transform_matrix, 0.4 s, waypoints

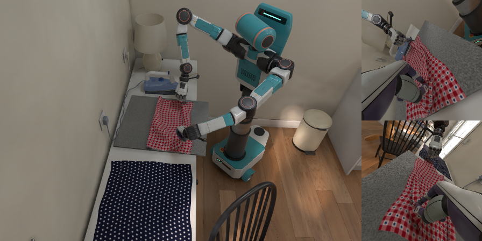R 394 -254 71, 0 1 -100, 84 55 0, 0, tips 22 47 119, 21 61 122, 7 36 87, -9 31 82, -19 33 74. L 642 -6 72, 28 -24 -93, 66 75 1, 0, tips 23 -49 118, 21 -63 123, 7 -36 87, -9 -31 79, -19 -32 72. Camera 1373 752 1309, -48 -51 -71, -74 67 2
right matrix: -0.548 0.836 0.002 0.394 0.836 0.548 0.005 -0.254 0.003 0.004 -1.000 0.071; gripper: 0.000; thumb: 0.022 0.047 0.119; index: 0.021 0.061 0.122; middle: 0.007 0.036 0.087; ring: -0.009 0.031 0.082; little: -0.019 0.033 0.074
left matrix: -0.699 0.658 0.281 0.642 0.614 0.753 -0.236 -0.006 -0.367 0.008 -0.930 0.072; gripper: 0.000; thumb: 0.023 -0.049 0.118; index: 0.021 -0.063 0.123; middle: 0.007 -0.036 0.087; ring: -0.009 -0.031 0.079; little: -0.019 -0.032 0.072

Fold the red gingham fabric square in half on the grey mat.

right matrix: -0.542 0.840 0.006 0.390 0.840 0.542 -0.003 -0.249 -0.006 0.003 -1.000 0.066; gripper: 0.001; thumb: 0.022 0.050 0.117; index: 0.021 0.059 0.122; ring: -0.009 0.031 0.081; little: -0.018 0.033 0.075
left matrix: -0.698 0.661 0.277 0.638 0.618 0.750 -0.235 -0.003 -0.363 0.007 -0.932 0.067; thumb: 0.023 -0.053 0.116; index: 0.021 -0.059 0.122; ring: -0.009 -0.031 0.078; little: -0.018 -0.033 0.072
